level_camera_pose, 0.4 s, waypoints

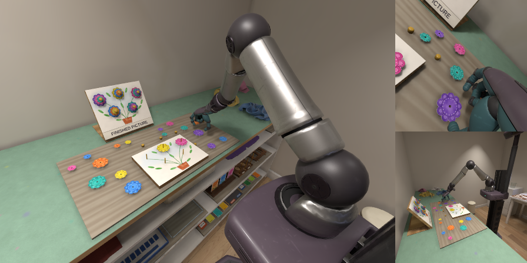R 53 495 780, 0 100 0, -80 0 60, 39, tips 15 10 115, 15 84 116, 6 44 74, -10 40 66, -21 39 59. Base. Camera 542, 5 56 83, 100 -9 0
R513624445500600500420500560039t500500500i500500500m500500500r500500500l500500500 B500500500

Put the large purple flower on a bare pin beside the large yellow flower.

R513626445501600499420501560041t499498503i500502503
